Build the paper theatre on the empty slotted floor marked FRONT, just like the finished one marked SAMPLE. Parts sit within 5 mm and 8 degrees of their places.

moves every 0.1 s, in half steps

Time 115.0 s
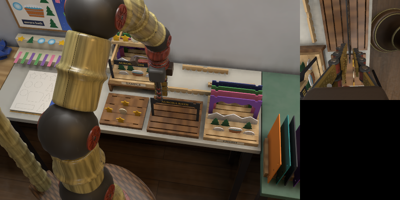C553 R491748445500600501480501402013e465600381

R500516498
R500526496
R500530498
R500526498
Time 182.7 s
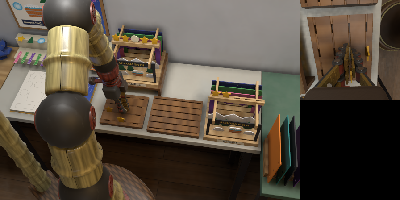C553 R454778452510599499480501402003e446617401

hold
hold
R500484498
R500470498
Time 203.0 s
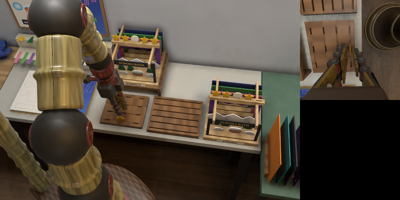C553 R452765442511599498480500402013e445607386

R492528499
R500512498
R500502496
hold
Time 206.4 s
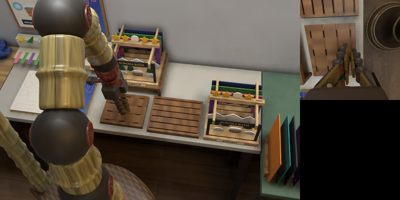C553 R457764442510600500480502402002e447608387

R589422494500500502500
R599430493
R606440492498500502500
R610444492500500502500
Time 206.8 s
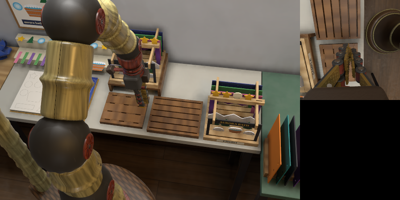C553 R477750441507600500480501402002e455601377

R612450493500500504500
R612452493500500504500
R614454493500500504500
R614458491500500504500
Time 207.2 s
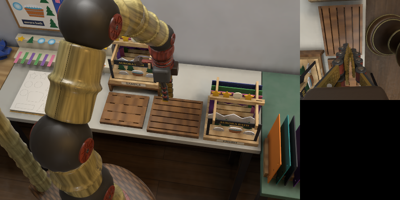C553 R499741440503600500480501402002e463598373

R616460493502500504500
R616462493502500504500
R618464491501500506500
R616466491501500506500
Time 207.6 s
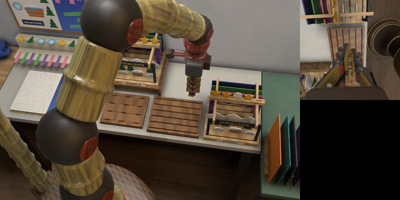C553 R522734438498600501480501402002e473599372

R618468491501500506500
R616468493502500504500
R618472491502500504500
R618476491502500504500
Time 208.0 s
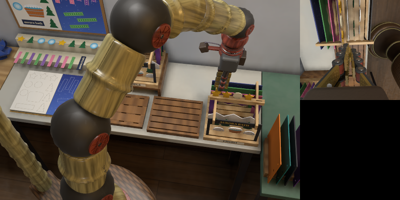C553 R546729437494600502480501402002e484602374

R620482492502500504500
R620490492
R616504491500500502500
R608520492
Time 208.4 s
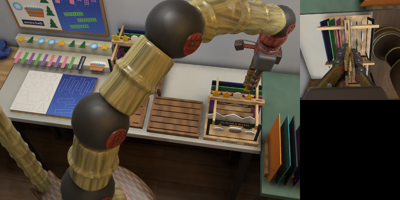C553 R570728435490599503480501402002e499609377

R583536493
R555546496
R523540497
R506528499
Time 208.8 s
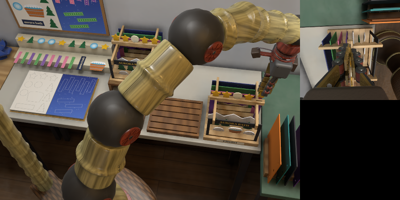C553 R580737435490600503480501402002e509618380

R496512498
hold
hold
hold
R500498500
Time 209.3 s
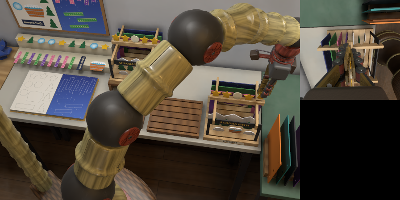C553 R580738435491600503480501402002e510618380

hold
R498502498
R496510498
R496516498
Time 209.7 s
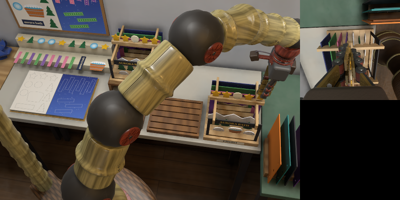C553 R580740435491600503480501402002e510619380

R498516500
R500508500
R502502498
R502498496500500498500
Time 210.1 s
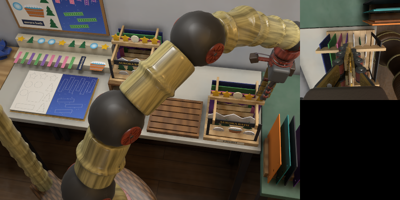C553 R580742435491600503480501402002e511620381

R500498498499500494500
R496498500497500488500
R492498501496500479500
R490500501497500475500
